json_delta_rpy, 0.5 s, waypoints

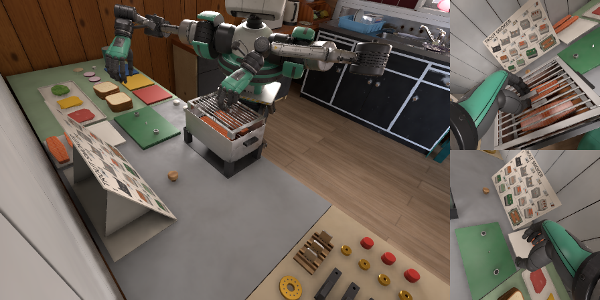R 420 -372 232, 0 -1 -100, 97 26 0, 46, tips 15 16 124, 21 78 125, 4 77 125, -13 78 122, -28 80 110. L 396 34 209, 1 -9 -100, -91 41 -5, 7, tips 14 -38 124, 23 -60 125, 7 -60 125, -10 -43 56, -22 -42 51. Base. Camera 1096 291 638, -72 -25 -65, -39 92 7

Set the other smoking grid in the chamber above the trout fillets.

{"right": {"position": {"x": 0.1, "y": -0.4, "z": -0.2}, "thumb": {"thumb_x": 0.1, "thumb_y": 0.6, "thumb_z": 0.0}, "index": {"index_x": -0.1, "index_y": -0.4, "index_z": 0.0}, "middle": {"middle_x": 0.0, "middle_y": -0.4, "middle_z": -0.1}, "ring": {"ring_x": 0.0, "ring_y": -0.4, "ring_z": 0.0}, "little": {"little_x": 0.1, "little_y": -0.5, "little_z": 0.0}}, "left": {"position": {"x": -0.4, "y": -0.5, "z": -21.2}, "grip": 0.00, "thumb": {"thumb_x": 0.7, "thumb_y": -14.9, "thumb_z": -5.7}, "index": {"index_x": -0.9, "index_y": 6.2, "index_z": -2.1}, "middle": {"middle_x": -0.5, "middle_y": 7.5, "middle_z": -3.2}, "ring": {"ring_x": -0.2, "ring_y": -0.2, "ring_z": -0.1}, "little": {"little_x": 0.5, "little_y": 0.0, "little_z": 0.4}}, "base": {"forward": 0.1, "left": 0.1, "turn_left": 0.0}}
